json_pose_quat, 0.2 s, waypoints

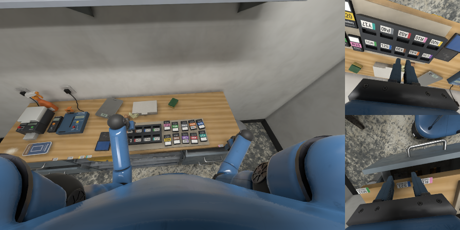R 337 -449 11, 0 0 -100, -2 100 0, 47. L 444 247 184, 30 2 -95, -8 100 0, 13. Base. Camera 100 -4 869, 54 -3 -84, -6 -100 0
{"right": {"position": [0.337, -0.449, 0.011], "rotation": [0.001, -0.009, 1.000, 0.000], "gripper": 0.047}, "left": {"position": [0.444, 0.247, 0.184], "rotation": [0.150, -0.040, 0.988, 0.005], "gripper": 0.013}, "base": [0.000, 0.000, 0.000]}

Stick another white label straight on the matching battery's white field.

{"right": {"gripper": 0.043}}
